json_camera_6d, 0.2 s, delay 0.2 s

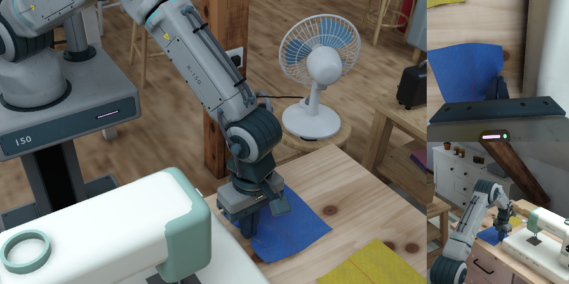R 65 163 843, 2 78 63, -85 34 -40, 3. Camera 1428, -1 -78 -62
{"arm": {"position": [0.065, 0.163, 0.843], "rotation": [0.531, 0.526, -0.664, -0.847, 0.343, -0.405], "gripper": 0.003}}

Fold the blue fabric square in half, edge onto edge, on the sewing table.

{"arm": {"position": [0.091, 0.124, 0.833], "rotation": [0.531, 0.526, -0.664, -0.847, 0.342, -0.407], "gripper": 0.004}}
